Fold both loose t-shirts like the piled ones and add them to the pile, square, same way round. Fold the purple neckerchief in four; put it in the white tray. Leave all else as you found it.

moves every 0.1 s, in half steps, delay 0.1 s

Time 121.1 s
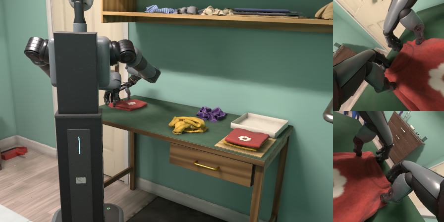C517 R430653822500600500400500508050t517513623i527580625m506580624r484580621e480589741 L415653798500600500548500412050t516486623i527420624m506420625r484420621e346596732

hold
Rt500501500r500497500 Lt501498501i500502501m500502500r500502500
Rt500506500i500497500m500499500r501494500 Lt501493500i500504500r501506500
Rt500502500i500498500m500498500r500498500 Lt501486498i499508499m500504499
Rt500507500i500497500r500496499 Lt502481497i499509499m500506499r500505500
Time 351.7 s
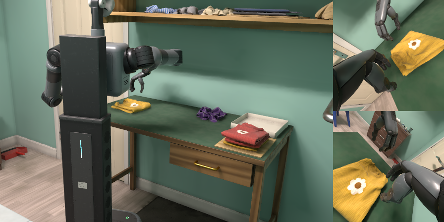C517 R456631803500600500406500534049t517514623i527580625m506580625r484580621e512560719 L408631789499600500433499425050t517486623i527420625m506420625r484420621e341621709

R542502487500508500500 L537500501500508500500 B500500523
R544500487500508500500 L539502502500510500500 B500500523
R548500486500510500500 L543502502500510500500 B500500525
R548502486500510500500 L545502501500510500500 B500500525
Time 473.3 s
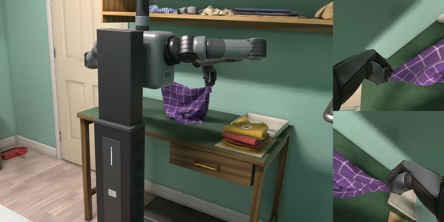C517 R560597710499600500555501584000t515550620i524555624m506556624r487551621e595535612 L498597751499600500445499417000t516452620i524444624m506444624r487448621e395569730

B448500500
B442500500
R500498498 B437500500
B434500500
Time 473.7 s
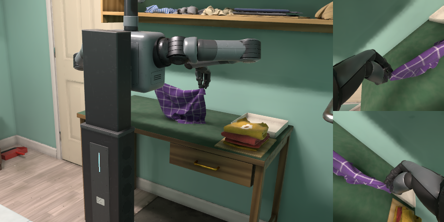C517 R548597692500600500555500584000t515550620i524555624m506556624r487551621e583535594 L486597732500600500445500417000t516452620i524443624m506444624r487448621e383569712

B432500500
B433500500
L500500500 B435500500
B440500501
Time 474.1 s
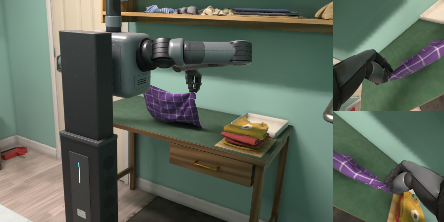C517 R532596667500600500555500584000t515550620i524555624m506556624r487551621e568535569 L470596708500600500445500417000t516452620i524443624m506444624r487448621e368569688

B446500501
B454500500
B463500500
B473500500
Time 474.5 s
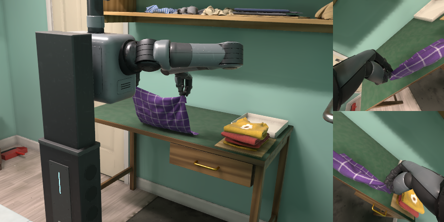C517 R519596647500600500555500584000t515550620i524555624m506556624r487551621e555535549 L457596688500600500445500416000t516452620i524443624m506444624r487448621e355569668

B484500500
hold
hold
B500500500
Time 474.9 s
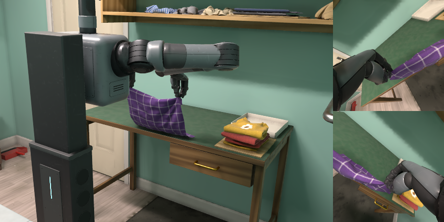C517 R515596640500600501555500584000t515550620i524555624m506556624r487551621e551535543 L453596681500600501445500416000t516452620i524443624m506444624r487448621e351569661

hold
hold
hold
hold
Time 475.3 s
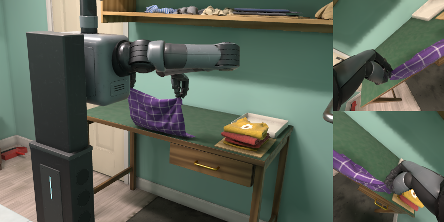C517 R515596641500600500555500584000t515550620i524555624m506556624r487551621e551535543 L453597681500600500445500416000t516452620i524443624m506444624r487448621e351569661

hold
hold
hold
hold
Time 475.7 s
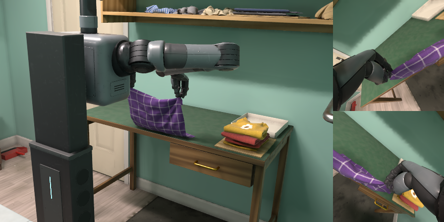C517 R515597641500600500555500584000t515550620i524555624m506556624r487551621e551535543 L453597682500600500445500416000t516452620i524443624m506444624r487448621e351569661

hold
hold
hold
hold
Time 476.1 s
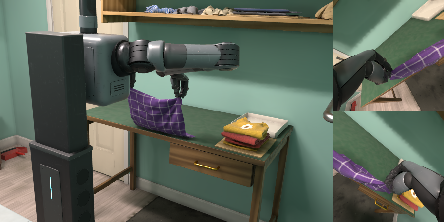C517 R515596641500600500555500584000t515550620i524555624m506556624r487551621e551535543 L453597681500600500445500416000t516452620i524443624m506444624r487448621e351569661

hold
hold
R503486505505500497500 L503482505505500497500
R509472513513500491500 L509466513513500491500
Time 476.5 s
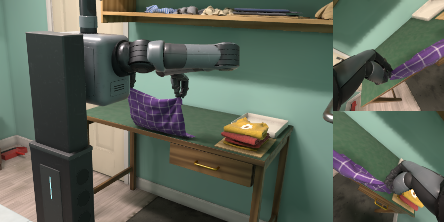C517 R515596641500600500555500584000t515550620i524555624m506556624r487551621e551535543 L453596681500600500445500416000t516452620i524443624m506444624r487448621e351569661

R511466516514500489500 L511460516514500489500
R511468516515500491500 L509460516514500489500t505480490
R511468516515500491500 L510460518515500491500
R511468516515500491500 L510460518515500491500r500501500
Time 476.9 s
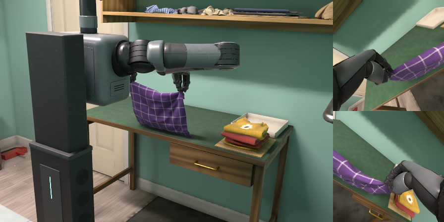C517 R518589645507599511554487583000t515550620i524555624m506556624r487551621e551534542 L456588685507599511446513417000t516452620i524443624m506444624r487448621e351568662

R512468518514500489500 L512462518514500489500i499517493
R512470520514500489500 L514464520514500489500
R515472524515500491500 L515466524515500491500
R518474529515500493500 L518468529515500491500
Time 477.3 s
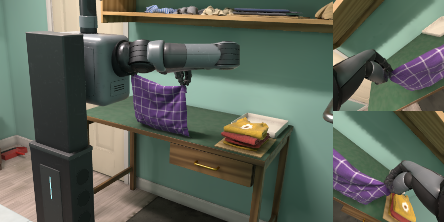C517 R521582649514597521553474581000t515550620i524555624m506556624r487551621e551534542 L459580690514597521447526419000t516452620i524443624m506444624r487449621e351567663

R521476533513500491500 L523470532515500491500
R523476534513500491500 L523472534513500491500
R523476534513500491500e500498512 L523472534513500491500
R521478533513500491500 L521472535513500491500e514494509
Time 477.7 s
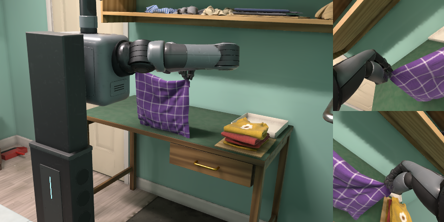C517 R526577657520593530551464578000t515550620i524555624m506556624r487551621e551535544 L464573697520593531449537422000t516452620i524444624m506444624r487449621e354567665

R521478535513500491500 L521474535513500491500e516492509
R524480536513500493500 L523478534513500491500
R526486538513500493500 L526484538511500492500
R528492539511500494500 L526488540509500494500
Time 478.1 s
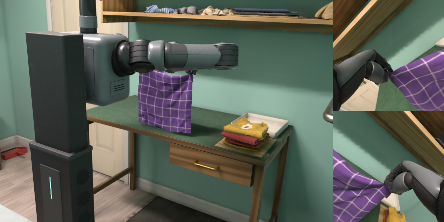C517 R531573665525589539548454574000t515550620i524555624m506555624r487551621e551535547 L469568705525589539451546426000t516452620i524444624m506444624r487449621e358566666

R527496542509500494500 L527494542509500494500
R527496542507500495500 L527496542509500494500
R527496542507500495500 L527500542507500495500
R529496541509500496500 L527498542509500494500
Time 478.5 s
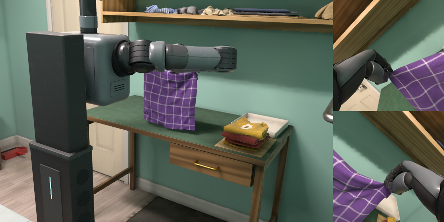C517 R537572674529585544546447571000t515550620i524555624m506555624r487551621e551539552 L475567715529585544453553429000t516452620i524444624m506444624r487449621e363567668

R527498542509500496500e497508525 L527496542509500494500e524500507
R526498540507500495500 L526498540507500495500e522496508
R517498525505500497500 L517498525e515500503
hold
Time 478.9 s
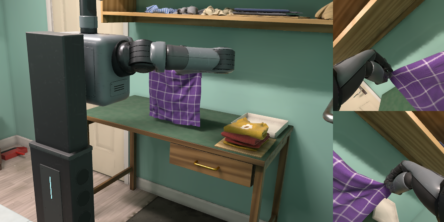C517 R543571683532582548544442569000t515550619i524555624m506555624r487551621e550541557 L481566723532582548455558432000t516452620i524444624m506444624r487449621e368567669

hold
L497498496502500500500
hold
R500500500
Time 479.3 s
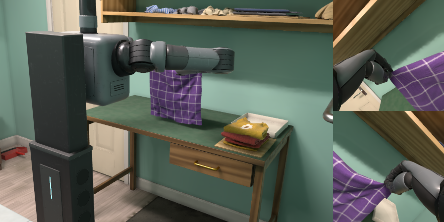C517 R543571683532581549544441568000t515550620i524555624m506555624r487551621e550541558 L481566723532581549455559432000t516452620i524444624m506444624r487449621e369568669

hold
hold
hold
B504500500
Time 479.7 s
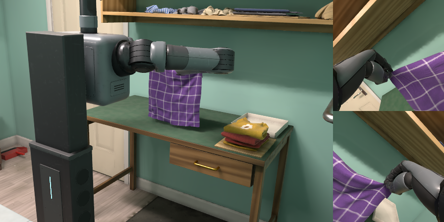C517 R543571683532581549544442568000t515550620i524555624m506555624r487551621e550541558 L481566724532581549455558432000t516452620i524444624m506444624r487449621e369568669

B514500500
B528500500
B541500500
B550500500
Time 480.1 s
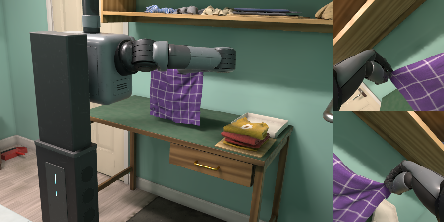C517 R546570688532581550544441568000t515550620i524555624m506555624r487551621e553541562 L484565729532581549456559433000t516452620i524444624m506444624r487449621e372568674

B555500500
B556500500
B554500500
B547500499
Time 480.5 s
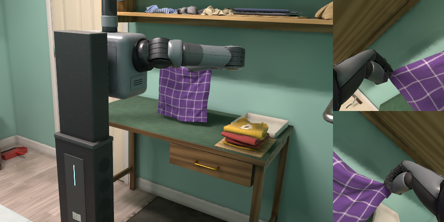C517 R560572710532581549545442568000t515550619i524555624m506555624r487551621e565541582 L498566751532581549455558432000t516452620i524444624m506444624r487449621e384568693

B538500499
B525500500
B511500500
hold
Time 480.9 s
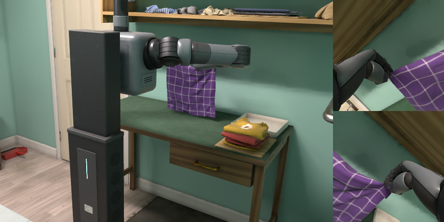C517 R569572722531582549545442568000t515550619i524555624m506555624r487551621e574541596 L506567763532582549455558432000t516452620i524444624m506444624r487449621e393568708

hold
hold
hold
hold
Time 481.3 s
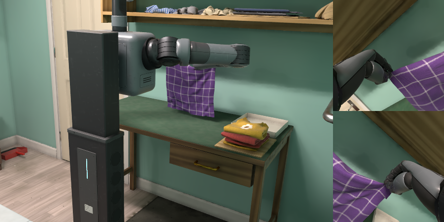C517 R567571720532581549544441568000t515550619i524555624m506555624r487551621e575541596 L505566761532581549455559433000t516452620i524444624m506444624r487449621e393568708

hold
hold
hold
hold
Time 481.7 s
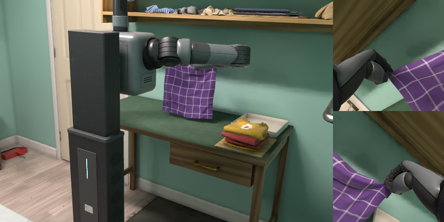C517 R568571721532581549545442568000t515550619i524555624m506555624r487551621e575541596 L505566762532581549455558432000t516452620i524444624m506444624r487449621e393568708

hold
hold
hold
hold
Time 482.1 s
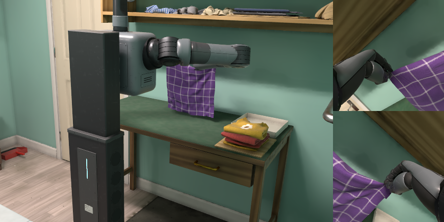C517 R568571721532581549545442568000t515550619i524555624m506555624r487551621e575541596 L506566762532581549455558432000t516452620i524444624m506444624r487449621e393568708

hold
hold
hold
hold
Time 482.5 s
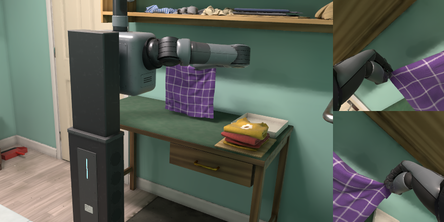C517 R568571721532581549545442568000t515550619i524555624m506555624r487551621e575541596 L505566762532581549455558432000t516452620i524444624m506444624r487449621e393568708

hold
hold
hold
hold
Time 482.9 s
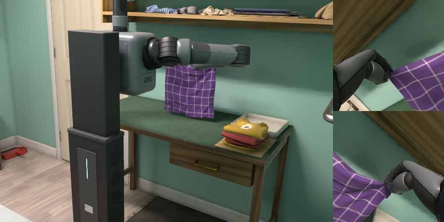C517 R568571721532581549545442568000t515550619i524555624m506555624r487551621e575541596 L505566762532581549455558432000t516452620i524444624m506444624r487449621e393568708

hold
hold
hold
hold
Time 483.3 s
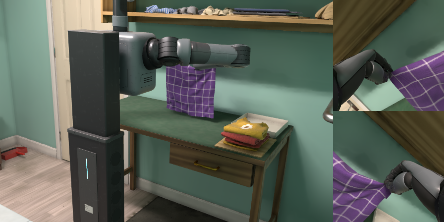C517 R568571721532581549545442568000t515550619i524555624m506555624r487551621e575541596 L505566762532581549455558432000t516452620i524444624m506444624r487449621e393568708

hold
hold
hold
hold
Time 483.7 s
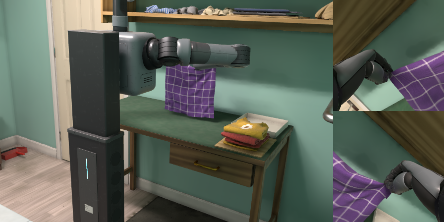C517 R568571721532581549545442568000t515550619i524555624m506555624r487551621e575541596 L505566762532581549455558432000t516452620i524444624m506444624r487449621e393568708

hold
hold
hold
hold
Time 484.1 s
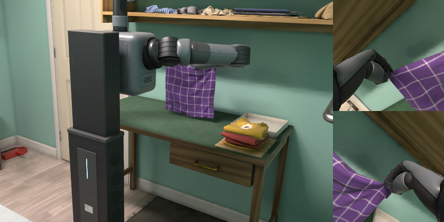C517 R568571721532581549545442568000t515550619i524555624m506555624r487551621e575541596 L505566762532581549455558432000t516452620i524444624m506444624r487449621e393568708

hold
hold
hold
hold
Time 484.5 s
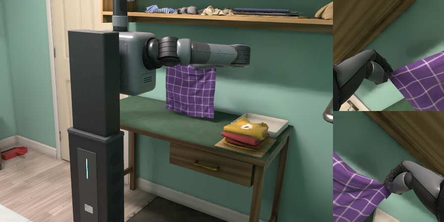C517 R568571721532581549545442568000t515550619i524555624m506555624r487551621e575541596 L505566762532581549455558432000t516452620i524444624m506444624r487449621e393568708

hold
hold
hold
hold
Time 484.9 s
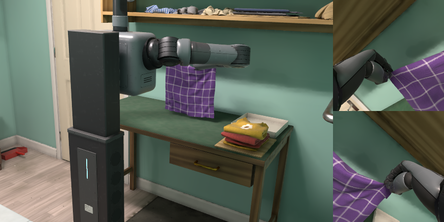C517 R568571721532581549545442568000t515550619i524555624m506555624r487551621e575541596 L505566762532581549455558432000t516452620i524444624m506444624r487449621e393568708

hold
hold
hold
hold
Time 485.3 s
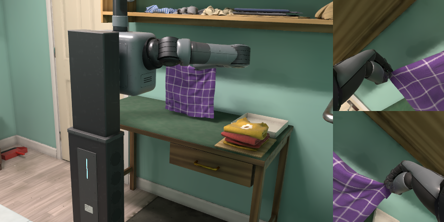C517 R568571721532581549545442568000t515550619i524555624m506555624r487551621e575541596 L505566762532581549455558432000t516452620i524444624m506444624r487449621e393568708

hold
R491514487496500503500 L491514487496500503500
R485530476493500504500 L485530475493500504500
R482538469493500504500 L480538469493500504500
